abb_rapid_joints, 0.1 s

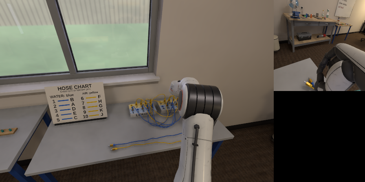R joints 21 33 89 -79 86 126, 572 -419 163, 18 -41 -89, -77 -62 13, 0, tips 23 58 152, 28 72 154, 9 64 90, -15 61 81, -31 59 73. Torso joints 469. Base. Camera 29 139 775, 82 -15 -56, -18 -98 0
MoveAbsJ [21.3,33.0,88.9,-79.0,86.2,126.2], vmax, fine, tool0;
g_MoveTo 0.0;
Set_thumb [22.5,58.4,151.9];
Set_index [28.4,71.9,154.3];
Set_middle [9.3,63.6,90.1];
Set_ring [-14.6,60.8,80.9];
Set_little [-31.2,58.7,73.4];
Set_torso [468.6];
Set_base [0.0,0.0,0.0];

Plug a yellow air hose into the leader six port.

MoveAbsJ [20.1,30.9,90.7,-80.7,82.6,121.5], vmax, fine, tool0;
g_MoveTo 0.1;
Set_thumb [26.7,72.1,145.1];
Set_index [30.2,58.3,146.8];
Set_middle [9.3,63.6,90.5];
Set_ring [-14.8,61.0,80.8];
Set_little [-30.8,58.9,73.0];
Set_base [0.1,0.0,0.0];
